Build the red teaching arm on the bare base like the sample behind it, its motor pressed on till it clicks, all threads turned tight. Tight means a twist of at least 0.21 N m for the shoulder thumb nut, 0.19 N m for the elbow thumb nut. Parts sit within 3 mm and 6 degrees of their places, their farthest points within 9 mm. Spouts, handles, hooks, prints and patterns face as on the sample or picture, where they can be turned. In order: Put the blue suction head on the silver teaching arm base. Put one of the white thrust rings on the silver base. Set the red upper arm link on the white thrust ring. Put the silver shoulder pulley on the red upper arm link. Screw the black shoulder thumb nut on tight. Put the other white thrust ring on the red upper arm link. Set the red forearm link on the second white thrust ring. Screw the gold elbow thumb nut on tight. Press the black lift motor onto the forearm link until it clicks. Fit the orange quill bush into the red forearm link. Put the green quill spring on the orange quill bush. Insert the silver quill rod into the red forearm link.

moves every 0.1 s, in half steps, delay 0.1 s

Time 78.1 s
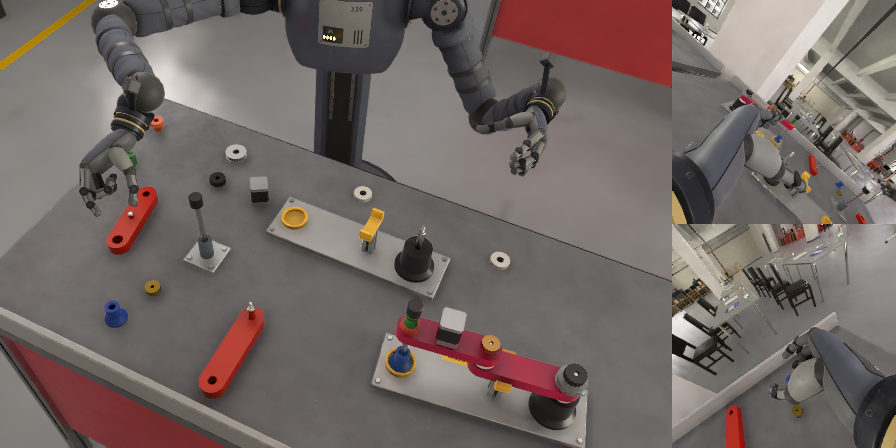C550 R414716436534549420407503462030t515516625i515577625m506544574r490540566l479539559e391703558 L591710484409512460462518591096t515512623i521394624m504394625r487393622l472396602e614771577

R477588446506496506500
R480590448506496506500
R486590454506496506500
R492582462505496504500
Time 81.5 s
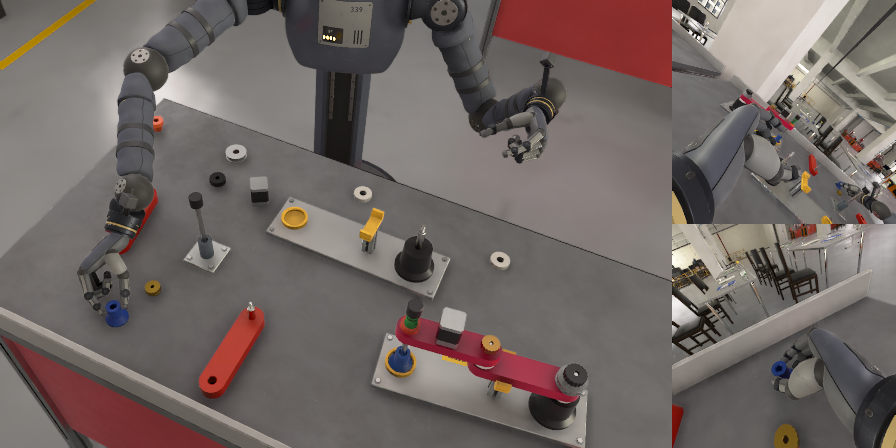C550 R410760415535559427410500456011t515528624i515563625m507544572r490540563l479539557e409718540 L591710484409512460462518591040t515492624i515416626m506457574r490460566l479461560e614771576

Rm500500497r500500497l500500498
Rm500500497r500500497l500500498
R499492503500498500500
R500482507500496500500m500500497r500501497l500501498
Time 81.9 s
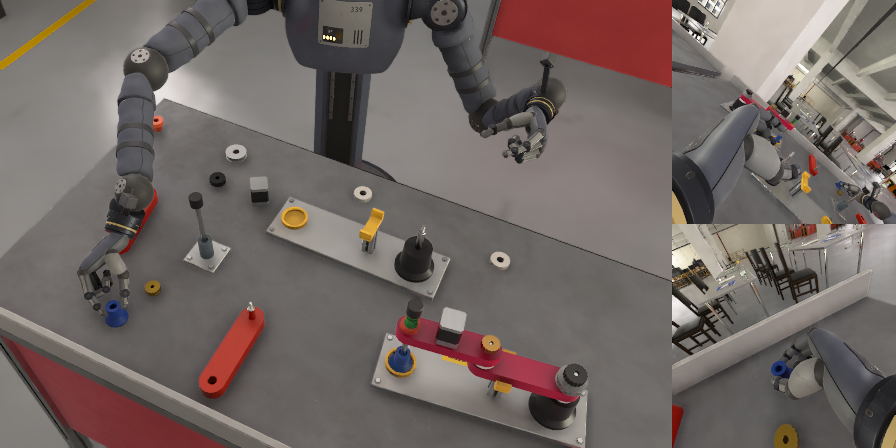C550 R410760415535559427410500456011t515528624i516563625m507544569r491540560l479539555e409718540 L591710484409512460462518591039t515491625i515416626m506456575r490460566l479461560e614771576

R501470523500492500500
R501462542500488500500m500500497l500501498
R504462564500482500500t503522493m500500497r499501499e438472562
R510466584500480500500e432468578
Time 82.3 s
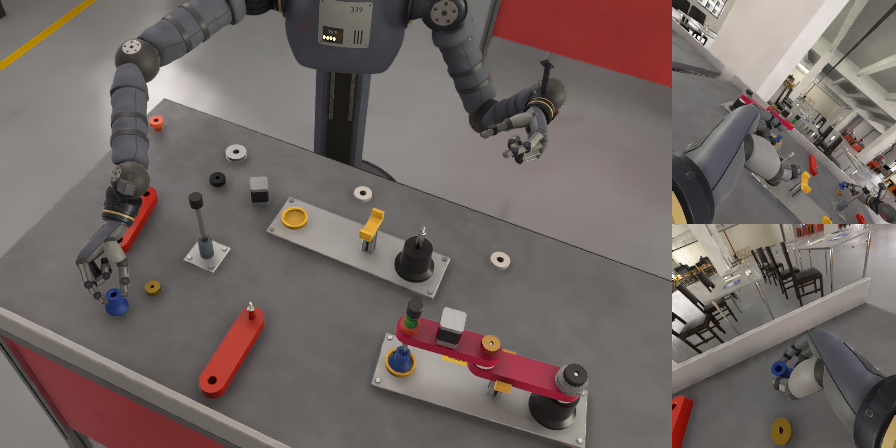C550 R410753422540559430414500450011t515528624i516563625m507544565r491541558l479540552e398713549 L591710484409512460462518591039t515491625i515416626m506456575r490460566l479461560e614771577

R519472595500478500500
R529478596502478499500m500501499r500501499l500501499
R539480592502478499500
R546484589500478500500
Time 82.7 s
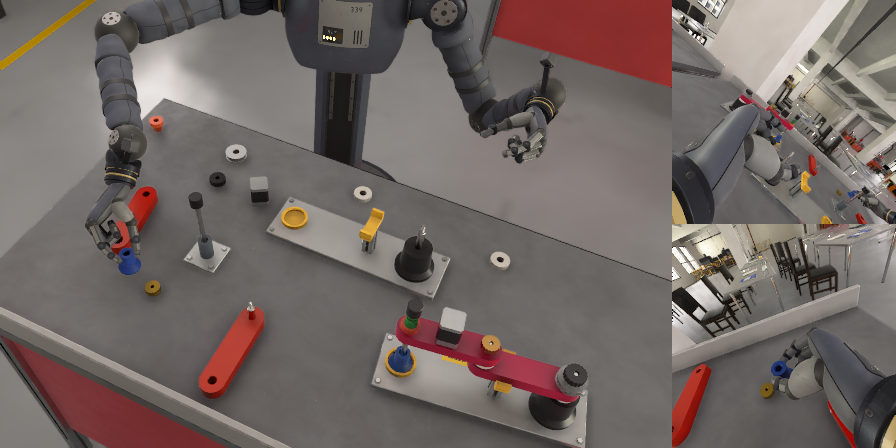C550 R414747440550559436421500439011t515528624i516563625m507544563r490541557l478541552e389710563 L591710484409512460462518591039t515491625i515416626m506456575r490460566l479461560e614772576

R553488585500478500500
R562490579500478500500
R570492574502478499500e485484543
R577494567502478499500
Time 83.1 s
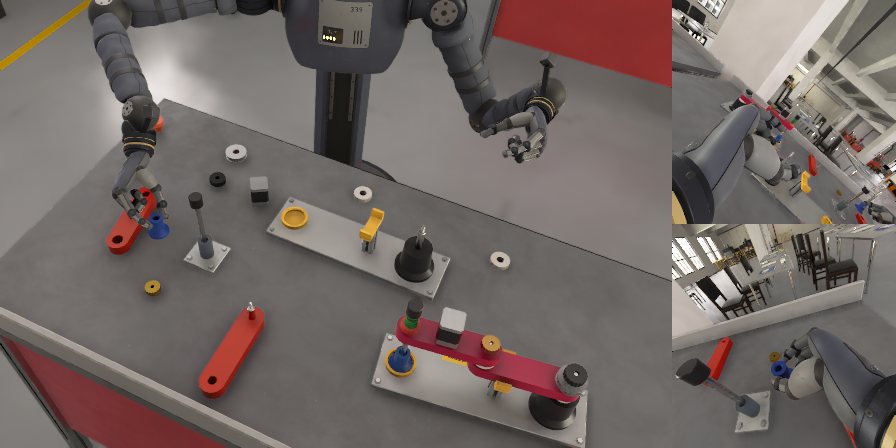C550 R428744461560559446433500426012t515528624i516563625m507545563r490542556l478542551e382707579 L591710484409512460462518591039t515491625i515416626m506456575r490460566l479461560e614771576

R583496558500478500500
R588498550500478500500
R591498541500478500500
R596498533500478500500t504522493r500501499
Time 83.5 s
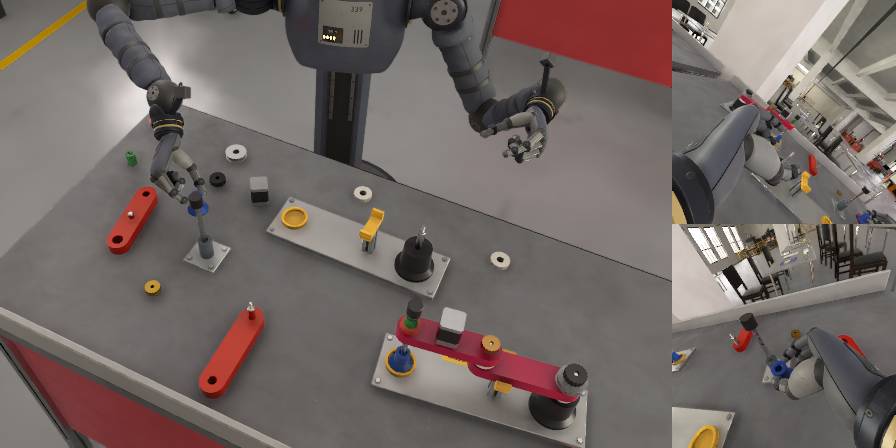C550 R444743472567559455444500417012t515528624i516563625m507545563r490542556l478542551e381706581 L591710484409512460462518591039t515491625i515416626m506456575r490460566l479461560e613771577

R599502523502478499500
R601504515501478497500e516508451
R601504508499478498500e522508442
R599506502500476500500e529512435
